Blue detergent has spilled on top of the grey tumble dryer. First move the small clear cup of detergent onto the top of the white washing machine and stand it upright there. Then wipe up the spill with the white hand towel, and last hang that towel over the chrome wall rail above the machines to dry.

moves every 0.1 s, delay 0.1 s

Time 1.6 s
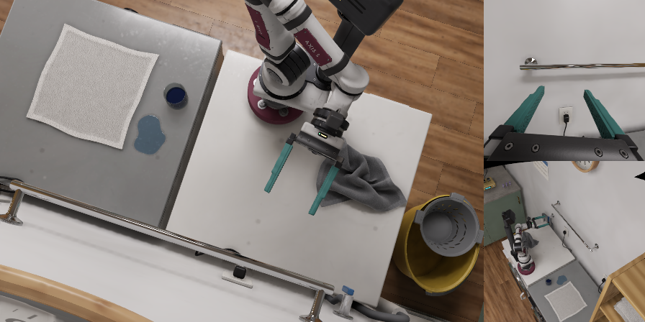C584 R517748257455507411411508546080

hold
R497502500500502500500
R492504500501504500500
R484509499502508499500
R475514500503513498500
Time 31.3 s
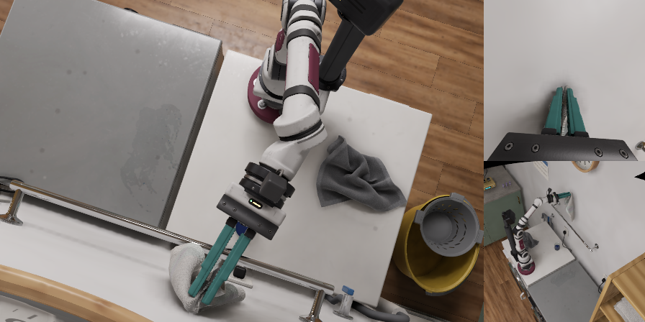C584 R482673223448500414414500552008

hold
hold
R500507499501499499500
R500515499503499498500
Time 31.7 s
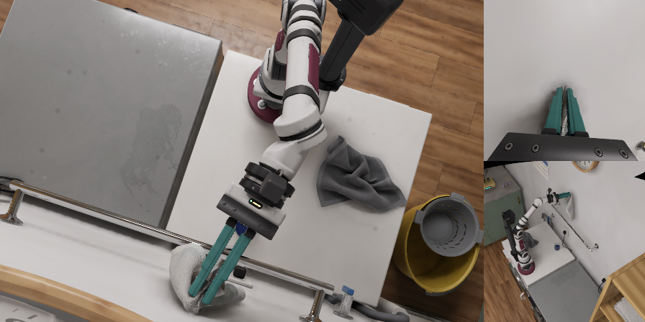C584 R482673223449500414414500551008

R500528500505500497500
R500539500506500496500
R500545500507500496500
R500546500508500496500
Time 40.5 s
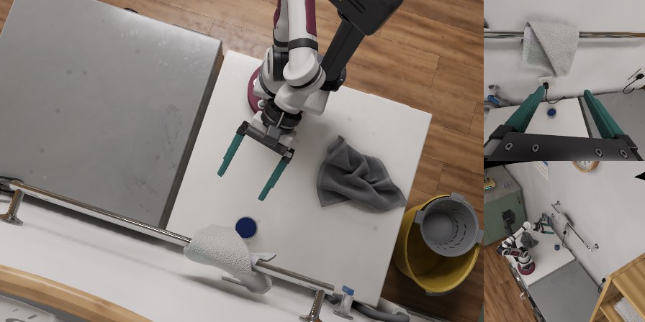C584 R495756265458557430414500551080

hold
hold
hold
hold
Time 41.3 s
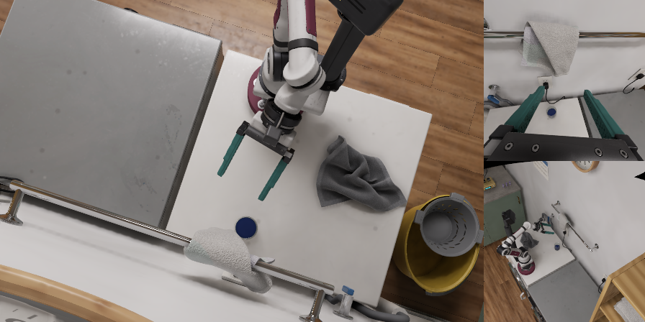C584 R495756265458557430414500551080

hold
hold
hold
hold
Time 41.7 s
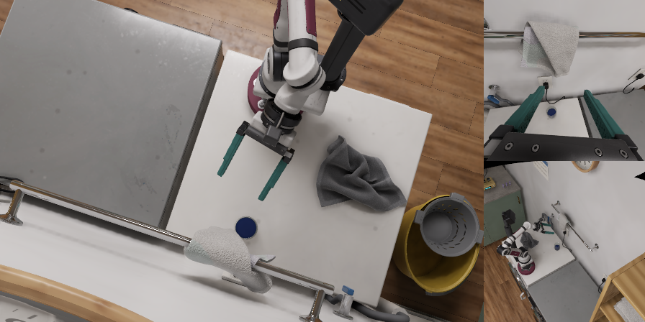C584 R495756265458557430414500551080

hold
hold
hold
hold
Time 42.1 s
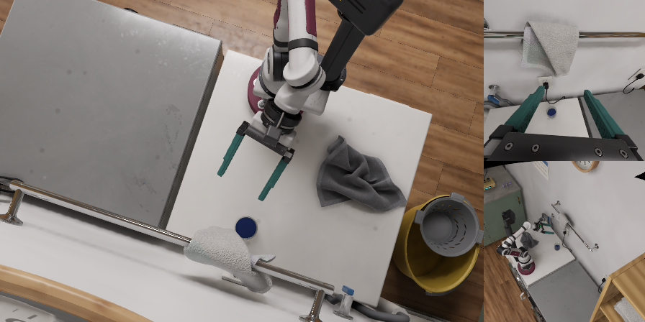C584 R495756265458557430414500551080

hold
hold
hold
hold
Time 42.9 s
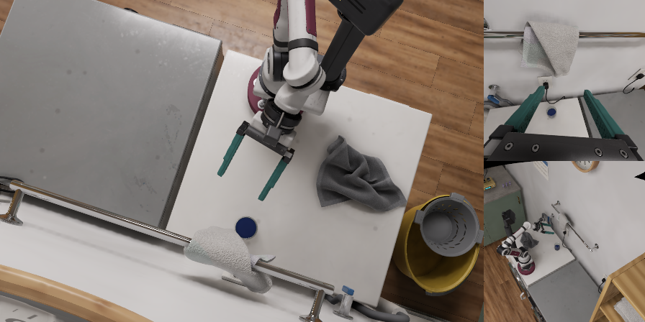C584 R495756265458557430414500551080

hold
hold
hold
hold
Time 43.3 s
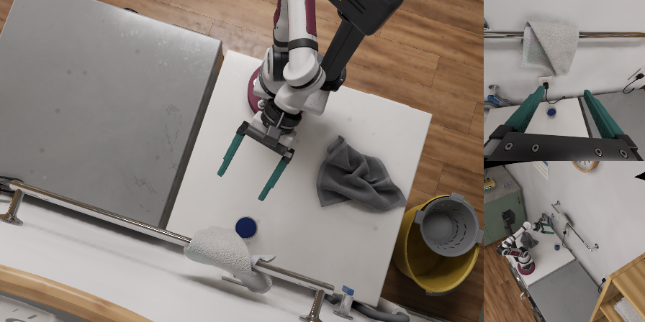C584 R495756265458557430414500551080

done
